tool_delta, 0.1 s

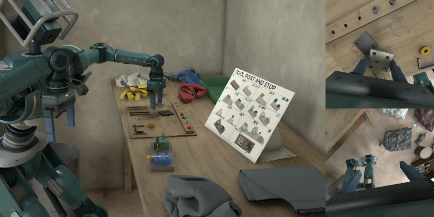R -290 460 1147, 0 100 0, -25 0 -97, 110. L -27 647 1949, 0 100 0, -46 1 -89, 58. Base. Camera 1519, 0 32 95, 100 0 0

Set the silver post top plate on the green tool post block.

R500500500 L530550490499500518490 B500500500
